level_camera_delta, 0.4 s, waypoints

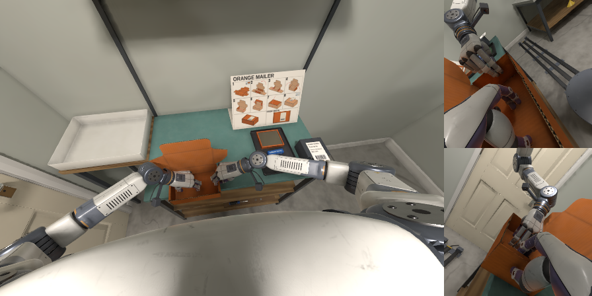R -15 668 240, -36 93 -5, -92 -37 -14, 4, tips 16 39 122, 23 57 124, 8 58 123, -10 43 56, -22 42 51. L -158 701 217, 0 100 1, -99 0 -14, 58, tips 15 -10 124, 24 -85 125, 6 -81 124, -10 -40 65, -22 -40 59. Base. Head -9 57. Camera 1568, 0 84 54, 100 0 0

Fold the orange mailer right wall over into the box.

R498508501504499474496t500509498i499494498m498495497r500500500l500500500 L497512496499501501501t500499501i501500500m500498501r500500500l500500500 B500500500 E500500
